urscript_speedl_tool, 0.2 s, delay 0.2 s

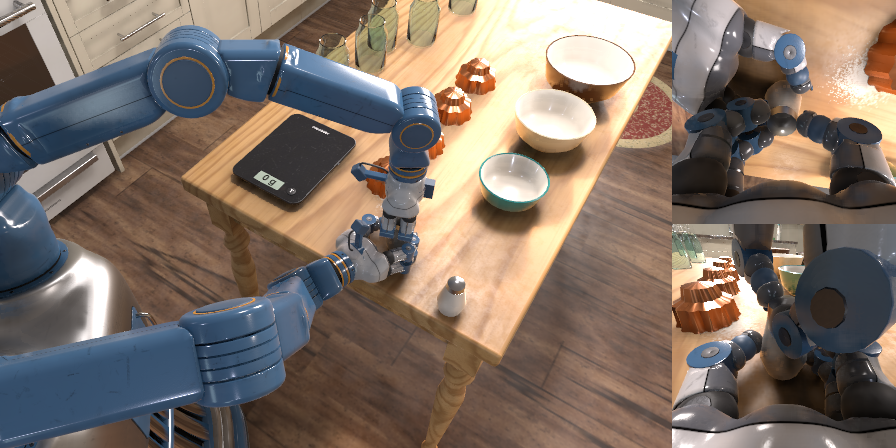R 100 774 599, 78 11 61, 62 0 -79, 38, tips 0 -31 117, 15 28 118, -15 31 118. L 106 732 605, 0 100 -1, 25 1 97, 21, tips 0 23 108, 15 -21 110, -15 -21 110. Camera 1564, -1 78 63, 100 1 0

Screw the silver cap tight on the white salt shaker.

speedl(in_tool([0.000, 0.000, 0.000, 0.00, 0.00, 0.00]), a=5) # right
rq_move(202) # right
set_thumb([0.000, 0.000, 0.000]) # right
set_index([0.000, 0.000, 0.000]) # right
set_middle([0.000, 0.000, 0.000]) # right
speedl(in_tool([-0.002, 0.001, -0.001, -0.04, 0.01, 0.29]), a=5) # left
rq_move(246) # left
set_thumb([0.000, -0.037, -0.027]) # left
set_index([0.001, 0.013, -0.017]) # left
set_middle([-0.002, 0.025, -0.016]) # left
